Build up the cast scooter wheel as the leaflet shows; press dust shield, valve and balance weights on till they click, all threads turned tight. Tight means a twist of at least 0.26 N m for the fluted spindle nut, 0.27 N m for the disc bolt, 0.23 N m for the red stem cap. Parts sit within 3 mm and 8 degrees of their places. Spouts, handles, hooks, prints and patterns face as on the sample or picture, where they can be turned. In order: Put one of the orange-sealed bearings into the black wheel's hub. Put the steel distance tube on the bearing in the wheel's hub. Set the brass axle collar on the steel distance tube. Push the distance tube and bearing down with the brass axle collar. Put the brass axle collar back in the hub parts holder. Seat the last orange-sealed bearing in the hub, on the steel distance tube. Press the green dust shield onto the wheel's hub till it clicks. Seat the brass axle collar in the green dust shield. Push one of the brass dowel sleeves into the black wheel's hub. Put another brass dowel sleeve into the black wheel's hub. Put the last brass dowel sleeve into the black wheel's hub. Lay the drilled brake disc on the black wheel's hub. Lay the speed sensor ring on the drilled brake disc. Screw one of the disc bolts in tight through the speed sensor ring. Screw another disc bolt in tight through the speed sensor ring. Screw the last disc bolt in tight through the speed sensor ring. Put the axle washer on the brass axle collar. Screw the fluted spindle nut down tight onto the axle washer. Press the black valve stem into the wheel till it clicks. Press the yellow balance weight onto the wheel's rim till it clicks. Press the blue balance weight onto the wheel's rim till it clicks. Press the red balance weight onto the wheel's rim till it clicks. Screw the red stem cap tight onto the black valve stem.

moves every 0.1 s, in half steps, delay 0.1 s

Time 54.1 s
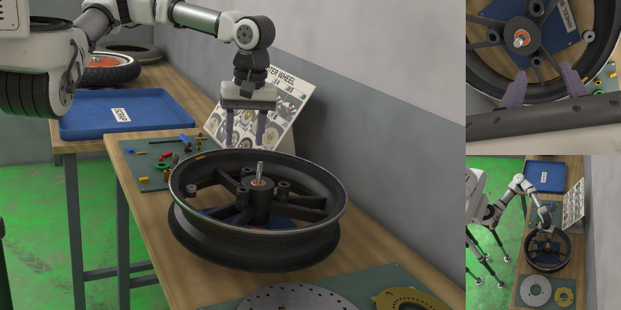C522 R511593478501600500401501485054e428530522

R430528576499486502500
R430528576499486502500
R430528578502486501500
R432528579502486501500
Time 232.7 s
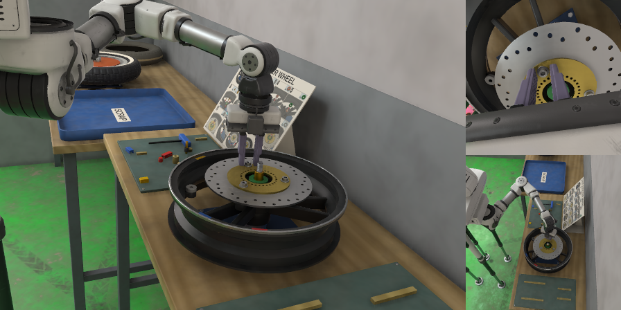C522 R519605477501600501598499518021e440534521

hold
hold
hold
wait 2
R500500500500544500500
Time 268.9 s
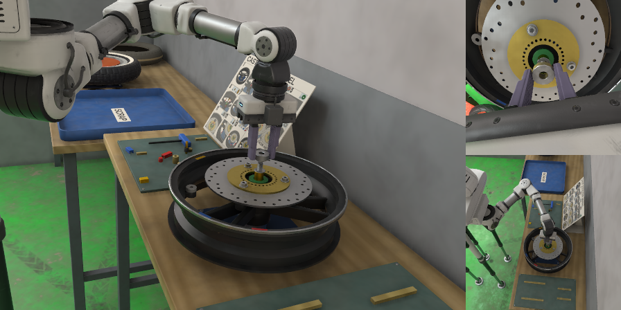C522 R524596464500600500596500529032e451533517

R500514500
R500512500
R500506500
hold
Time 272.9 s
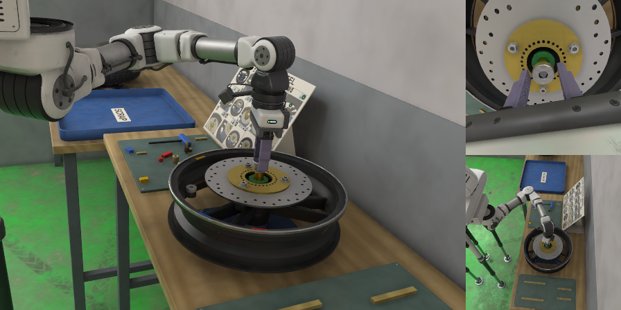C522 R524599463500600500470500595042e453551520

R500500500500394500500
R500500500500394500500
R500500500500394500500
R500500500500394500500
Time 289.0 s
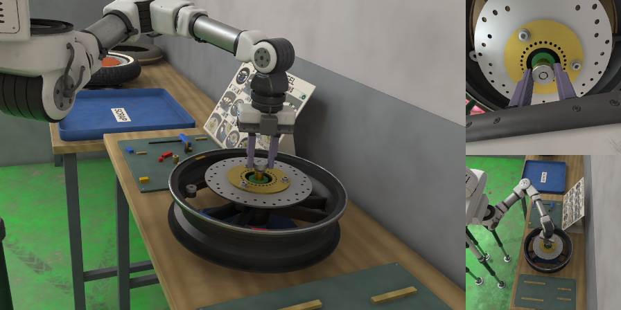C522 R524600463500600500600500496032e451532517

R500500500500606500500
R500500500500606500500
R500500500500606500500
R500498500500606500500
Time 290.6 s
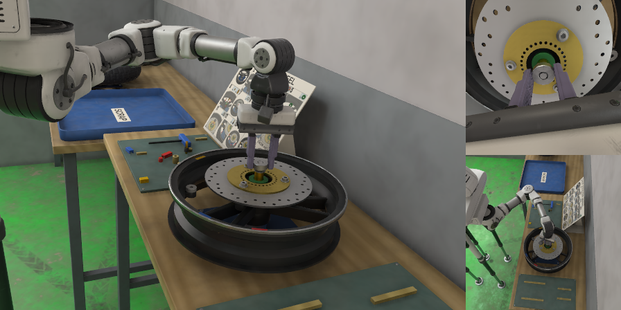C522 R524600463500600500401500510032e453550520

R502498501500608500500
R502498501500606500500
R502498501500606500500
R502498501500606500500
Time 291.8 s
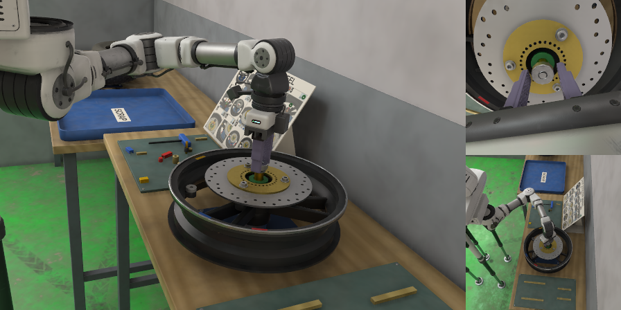C522 R524600464500600500542500591042e454556520

R498500499500452500500
R498500499500416500500
R500500500500400500500
R500500500500398500500
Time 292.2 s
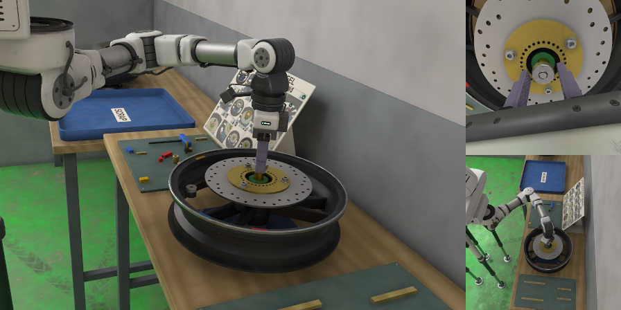C522 R524600463500600500490500599042e454554520

R500500500500398500500
R500500500500396500500e497494501
R500500500500396500500
R500500500500398500500
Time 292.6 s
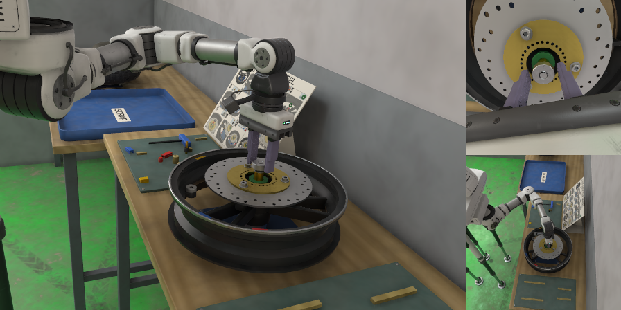C522 R524600463500600501423500564042e453552520

R500500500498398499500
R500500500498398499500
R500500500500398500500e497494501
R500500500500396500500
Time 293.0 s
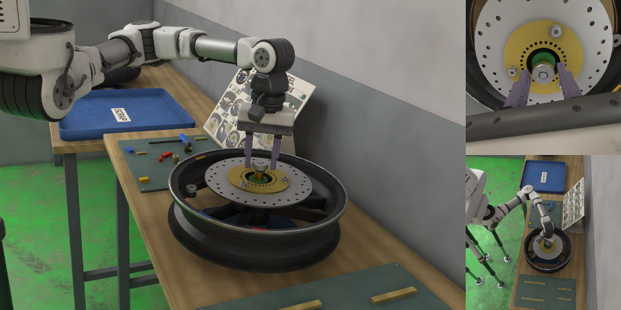C522 R524600464500600500400500492042e453549520

R500500500500396500500
R500500500500398500500
R500500500500398500500
R500500500500396500500
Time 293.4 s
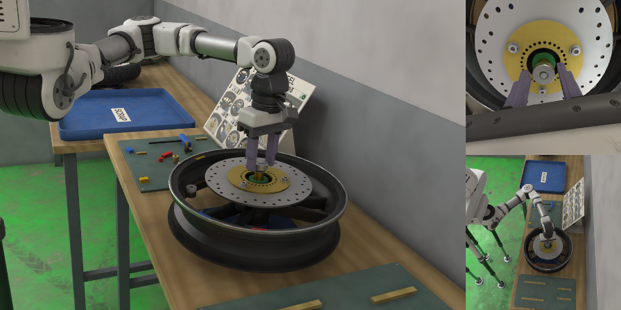C522 R524600463500600500435500424042e452546519

R500500500500396500500
R500500500500398500500e496488500
R500500500500398500500
R500500500500398500500
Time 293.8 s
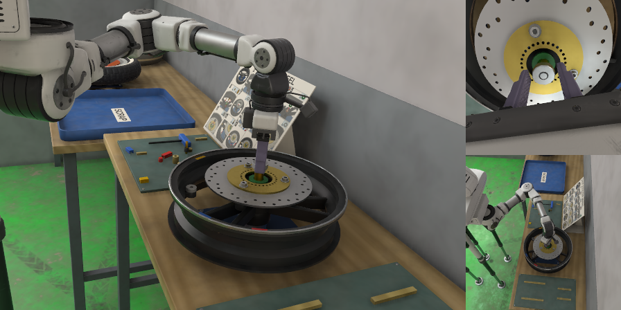C522 R524600463500600500497500400042e452543519

R500500500500398500500
R500500500500396500500e496484499
R500500500500396500500
R500500500500404500460
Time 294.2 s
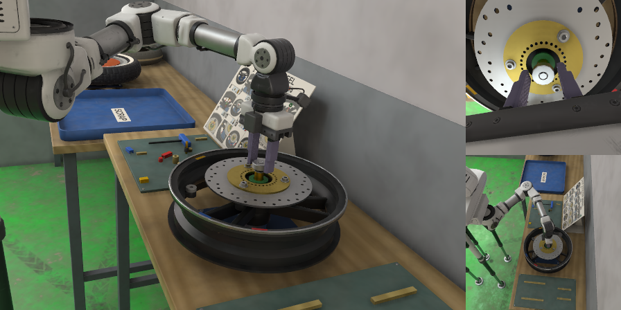C522 R524600463500600500575500434042e451538518

R500500500500438500460
R500500500500476500460
R500500500500494500500
R500500500500498500461
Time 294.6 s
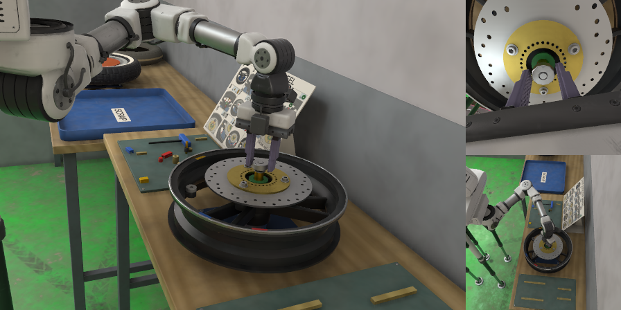C522 R524600463500600500591500458033e451536518

hold
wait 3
R500500500500546500500
R500500500500592500500
R500500500500608500500
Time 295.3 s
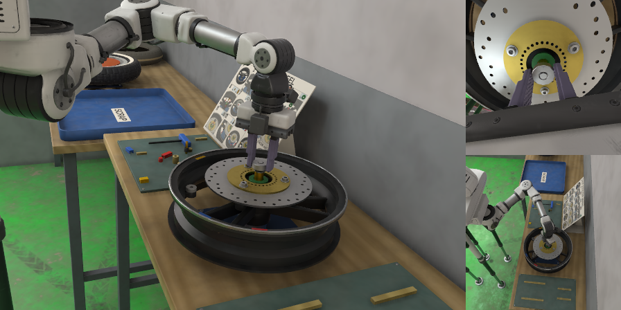C522 R524600463500600500578500438032e451538518

R500500500500608500500
R500500500500608500500
R500498500500608500500e503524503
R500498500500608500500
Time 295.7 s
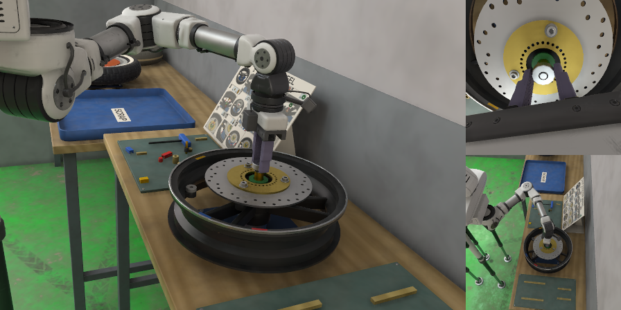C522 R524600463500600500509500400032e452543519

R500498500500608500500
R500498500500608500500
R500498500500608500500
R500498500500608500500
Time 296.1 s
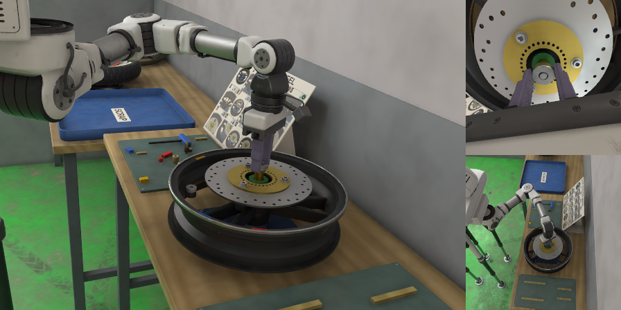C522 R524600463500600500434501425032e452547519

R500498500500608500500
R500498500500610500500
R500498500500610500500
R502498501500608500500
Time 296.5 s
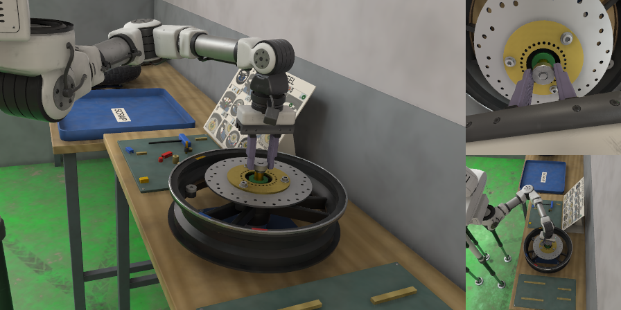C522 R524600463500600500400500498032e453550520

R502498501500608500500
R502498501500608500500
R502498501500602500500
R502498501500574500500e502516501
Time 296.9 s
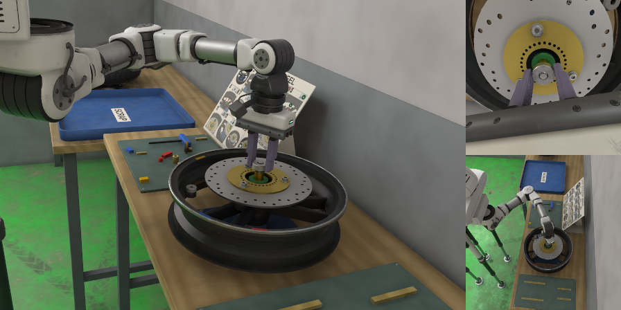C522 R524601463500600500429500571032e453552520

R502498501500542500500
R502498501500526500500
R502498501500522500500
R502498501500518500500
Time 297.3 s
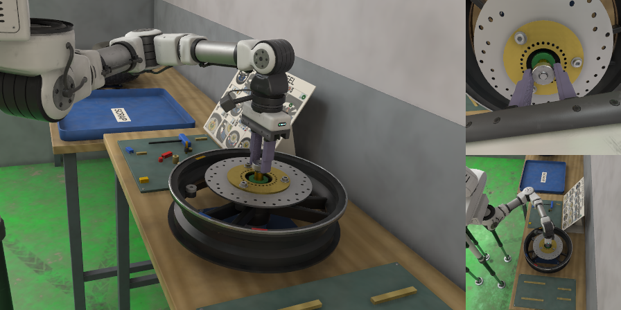C522 R524601463500600500455500590032e453554520

R502498501500512500500
R502498501500510500500
R502498501500510500500
R502498501500508500500
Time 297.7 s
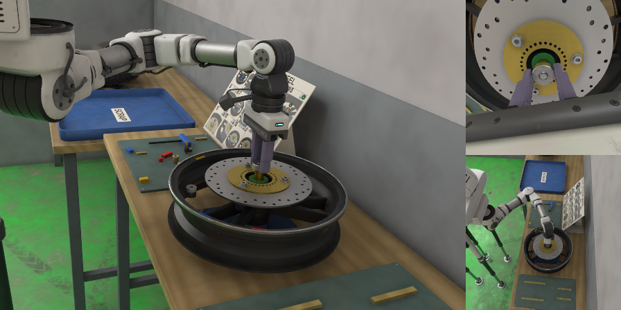C522 R524601463500600500464500593032e453554520

R502498501500508500500
R502498501500510500500
R502498501500510500500
R500500500500500500500
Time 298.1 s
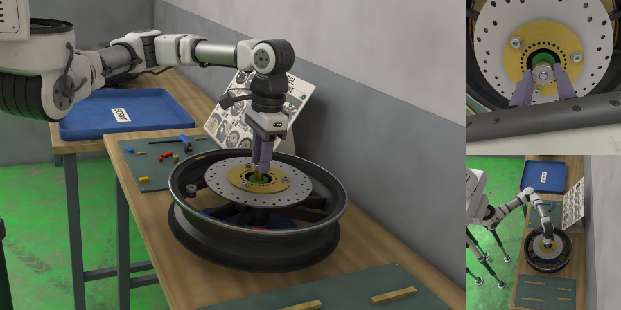C522 R524601463500600500469500595032e453554520

hold
hold
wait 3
R500500500500502500500
R500500500500506500510
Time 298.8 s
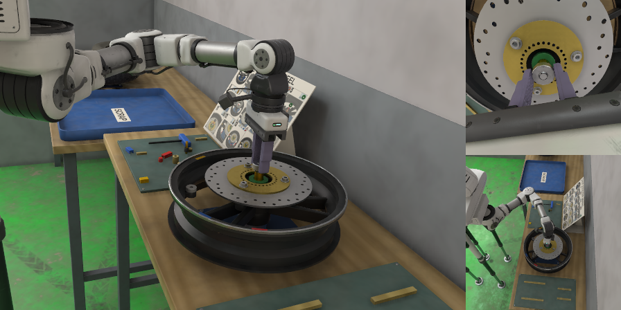C522 R524601463500600500470500595032e453554520

hold
hold
hold
hold
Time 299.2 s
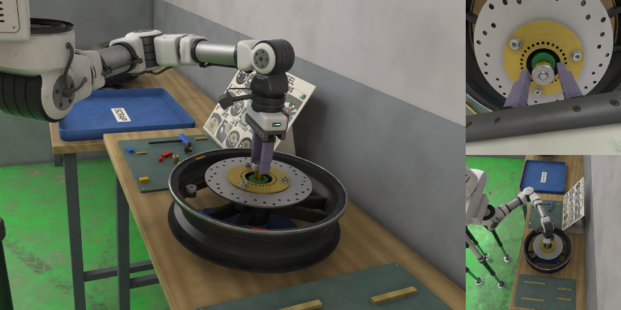C522 R524601463500600500472500596042e453554520

hold
R500486500
R499470502
R495448507e487446501
R490440520500496500477e476432502
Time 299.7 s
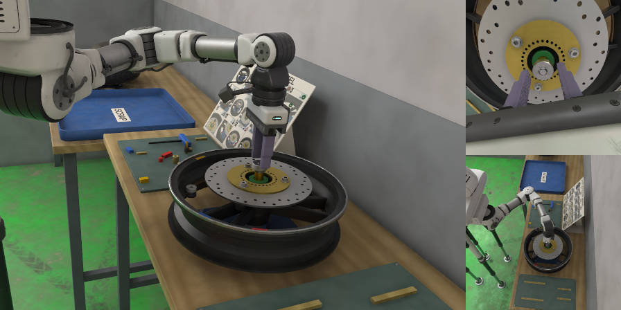C522 R523594464500600500472500596042e452549520

R476468553500490500500
R460506583500486500500
R453526596499482502500
R453526596499482502500
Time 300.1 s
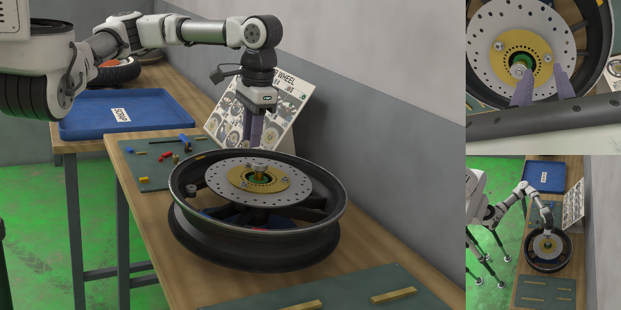C522 R516592480500600500462500593019e437547524

R453526596500482500500
R455526596502482501500
R455526596502482501500
R453526596500484500500
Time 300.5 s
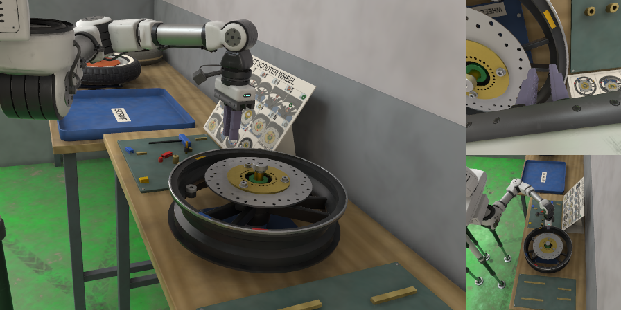C522 R505598501500600500450500587019e419551526

R455526596500484500500
R455526596502482501500
R455526596502482501500
R455524596500482500500
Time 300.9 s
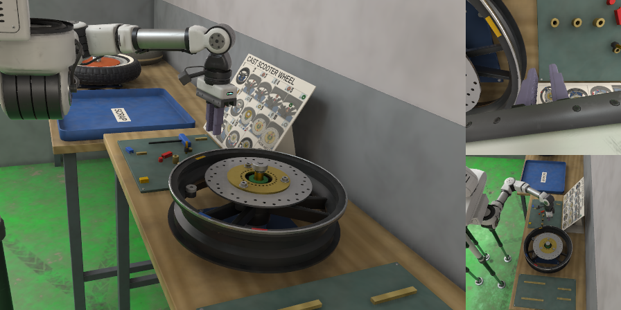C522 R495604522500600500439500580019e405555524

R455524596500482500500
R455526596502482501500
R455526596502482501500
R456528594502482501500
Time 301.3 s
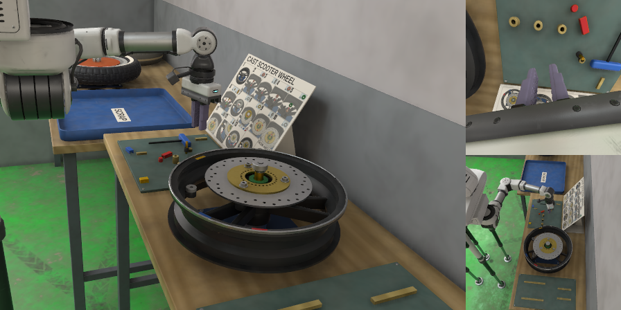C522 R484610543500600500429500570019e396557522

R461536581501486498500e482524495
R469546565501488498500
R484544537
R495532513502498501500
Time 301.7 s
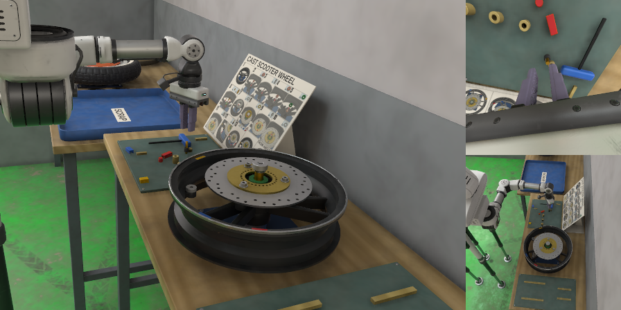C522 R478618557500600500423500564019e394562522

R499518502
R500506500
hold
hold
R500500500500492500500
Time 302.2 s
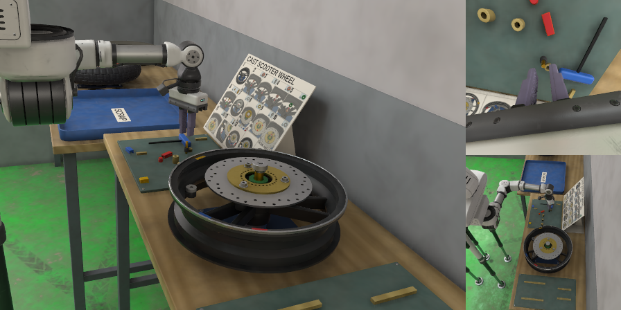C522 R477621557500600500423500564019e394563522

R500502500500480500500
R502504501500464500500
R502506501500454500500
R502518501500462500500
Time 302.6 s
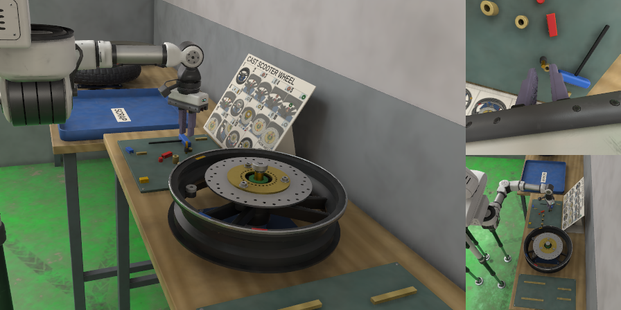C522 R478622557500600500412500548019e394564522

R500530500500478500500
R500534500500490500500
R500532500
R500526500
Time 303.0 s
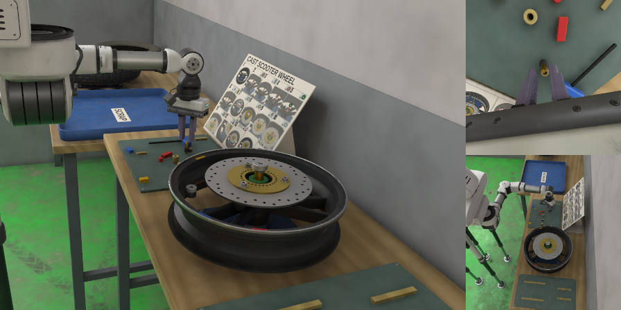C522 R478628557500600500406500534019e394567521

R500518500500500500480
R500510500
hold
hold
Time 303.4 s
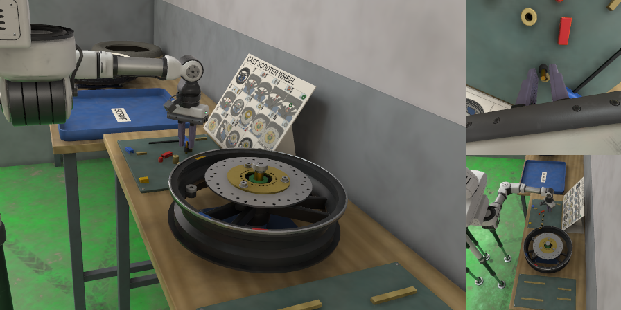C522 R478631557500600500406500533019e394568521

hold
hold
hold
hold
R500486500
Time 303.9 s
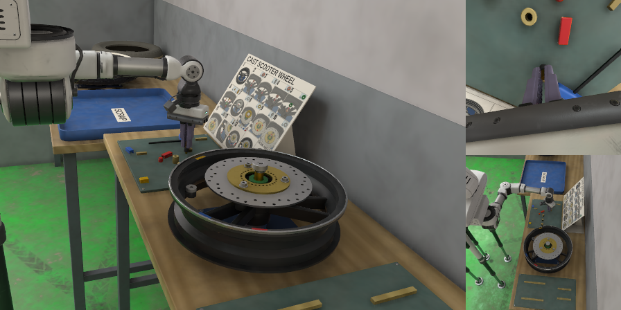C522 R478631557500600500406500534006e394568521

R500468500
R500446500
R500428500
R499410497
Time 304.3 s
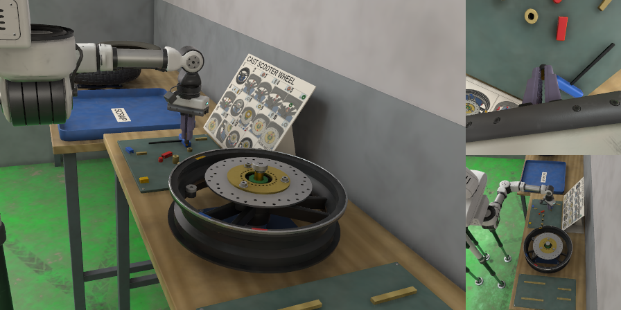C522 R478620557500600500406500533006e394562522

R502398490500502500500
R503406465500510500500
R504426438500518500500
R507458413500524500500
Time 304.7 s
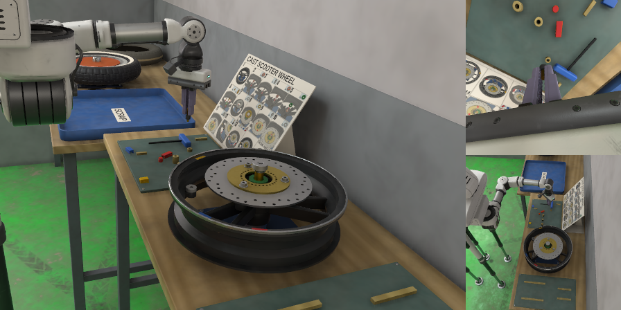C522 R478600550500600501408500540006e393552521

R511484397497528501500
R511496391497530501500
R511500391500530500500
R511500391500530500500
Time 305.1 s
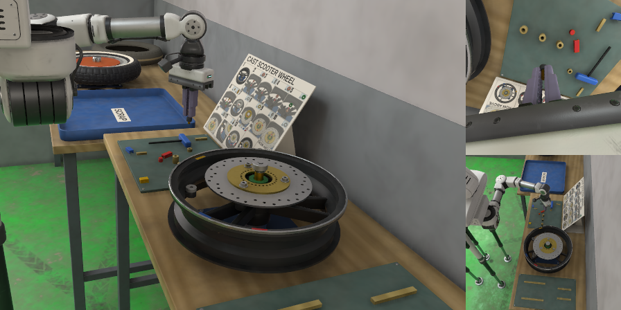C522 R481598527500600501419499559006e391551520

R511500391497530501500
R511500391497530501500
R511500391498530499500
R511498391498530499500
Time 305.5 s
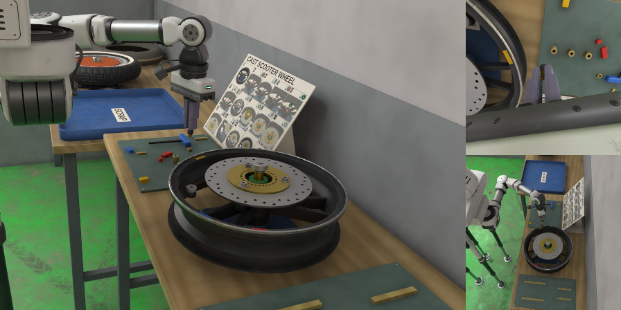C522 R484598503500600501435499576006e396550522

R511498391498532499500
R511500391498532499500
R510502395500530500500
R510514405500526500500
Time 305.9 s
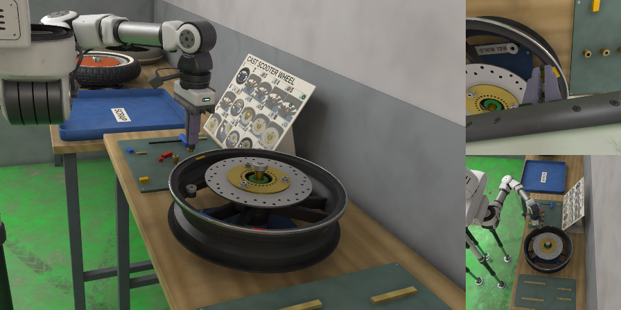C522 R486597482501600501452500588006e404549524

R508528424498520499500
R504534455498512499500
R502530484
R501518496
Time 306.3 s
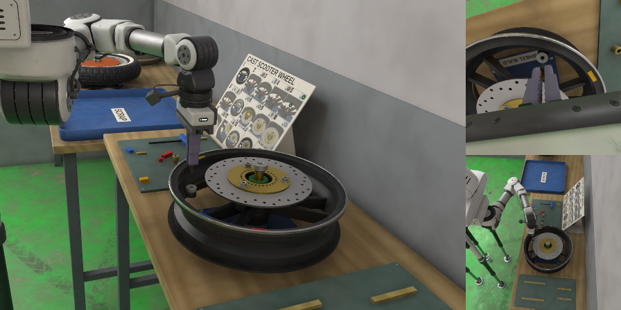C522 R488604468501600501464500593006e417550525

hold
hold
hold
R499512502e503496499
R500524500
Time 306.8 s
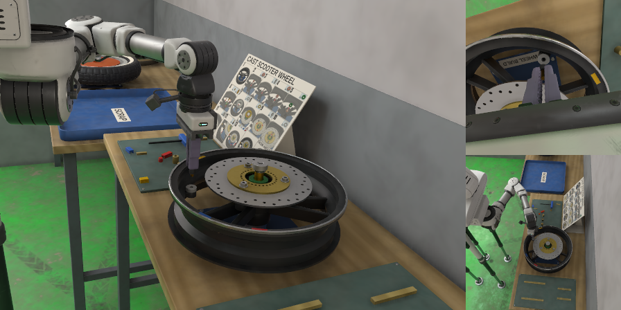C522 R488605468501600500463500593006e417550525

R500530500
R500528500
R500522500
R500520500
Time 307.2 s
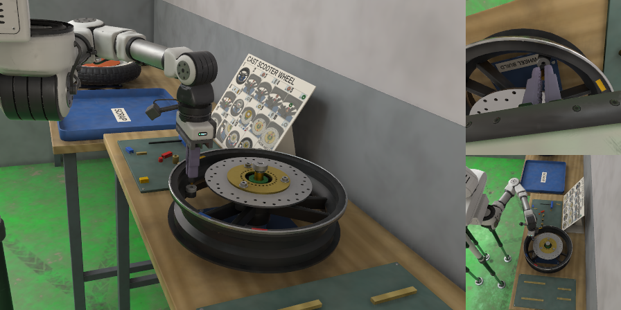C522 R488611468501600500463500593006e417553526

R500520500
R502522501
R502526501
R502532501
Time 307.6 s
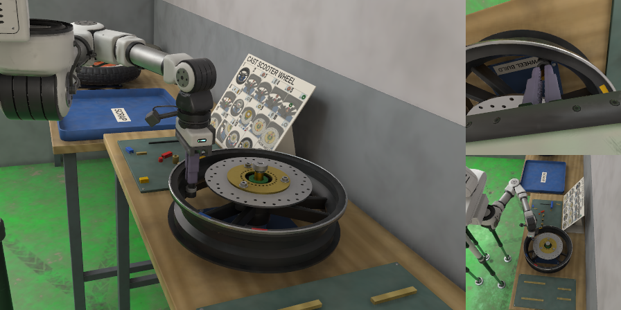C522 R488614468501600501463500593006e417554526

R500530500
hold
hold
R500522500
R500514500
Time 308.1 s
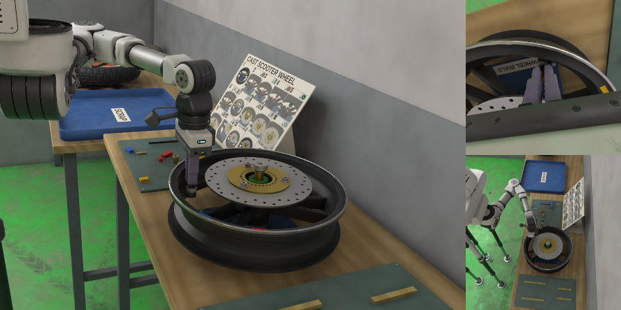C522 R488614468502600501464500593006e417554526

R500506500
R500500500499500502512
hold
hold
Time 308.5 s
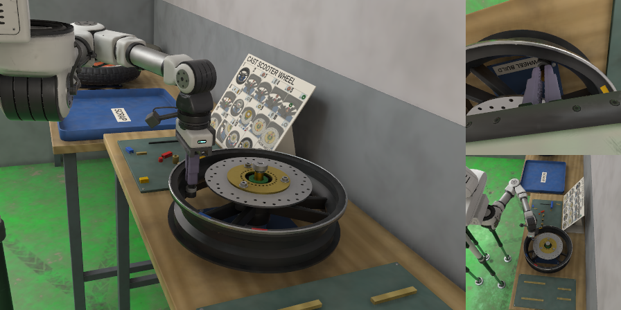C522 R488614468501600501464500593006e417554526

R500498500
hold
hold
hold
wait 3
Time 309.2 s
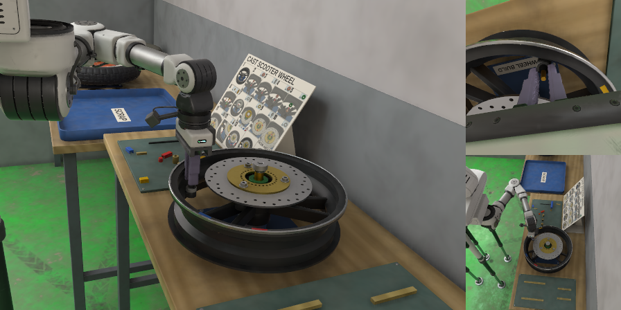C522 R488614468501600501463500593018e417553526

hold
hold
R500488500
R500472500
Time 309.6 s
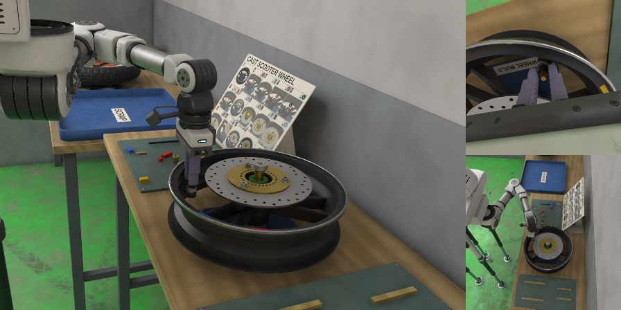C522 R488613468500600500464500593018e417553526

R500454500
R499444502500498500508
R492448510500478500500
R484458520500454500500
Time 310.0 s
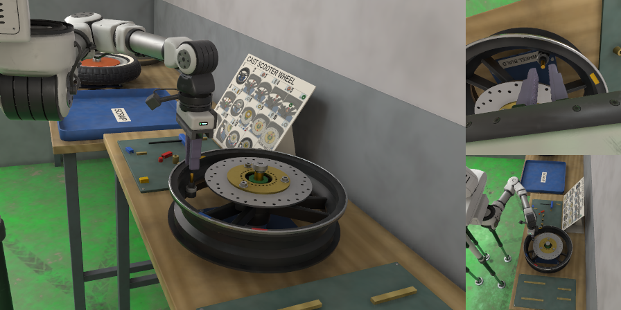C522 R487602469501600500457500590018e415547525

R479480528500436500500
R475498533500426500500
R473506532499422502500
R473508532500420500500
